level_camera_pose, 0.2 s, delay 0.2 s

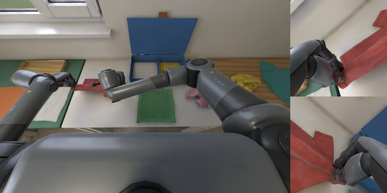R -166 517 350, 1 100 0, -2 0 100, 0, tips 17 36 124, 24 52 125, 6 53 125, -13 47 121. L -455 516 343, 0 100 0, 1 0 -100, 0, tips 16 -39 124, 24 -53 126, 6 -52 125, -13 -48 121. Base. Head 0 63. Camera 625, 0 89 45, 100 0 0
R458629338501600500498500600000t500500500i500500500m500500500r500500500 L386629336500600500501500400000t500500500i500500500m500500500r500500500 B500500500 E500500

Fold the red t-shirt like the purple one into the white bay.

R457621345501600500498500600000t504533485i498480491m500489495 L385621343t505465483i498522490m500511495r500499500
